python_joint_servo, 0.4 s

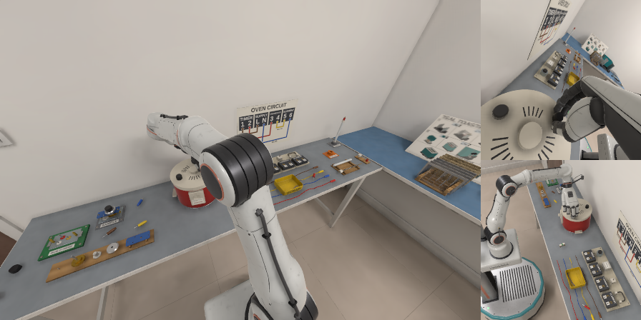R joints -19 21 85 -69 110 81, 611 47 177, -1 0 -100, -5 -100 0, 21, tips 21 44 177, 34 86 178, 9 87 178, -14 57 94, -30 56 84. Torso joints 384. Camera 22 124 682, 73 -30 -61, -38 -92 0
arm.servo_j([-0.325, 0.358, 1.482, -1.212, 1.916, 1.407])
arm.gripper.move(0.021)
arm.move_thumb(0.021, 0.044, 0.177)
arm.move_index(0.034, 0.086, 0.178)
arm.move_middle(0.009, 0.087, 0.178)
arm.move_ring(-0.014, 0.057, 0.094)
arm.move_little(-0.030, 0.056, 0.084)
torso.move(0.384)

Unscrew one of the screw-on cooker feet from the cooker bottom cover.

arm.servo_j([-0.328, 0.343, 1.505, -1.205, 1.881, 1.398])
arm.gripper.move(0.004)
arm.move_thumb(0.022, 0.057, 0.173)
arm.move_index(0.033, 0.082, 0.176)
arm.move_middle(0.009, 0.081, 0.176)
arm.move_ring(-0.014, 0.057, 0.087)
arm.move_little(-0.029, 0.057, 0.078)
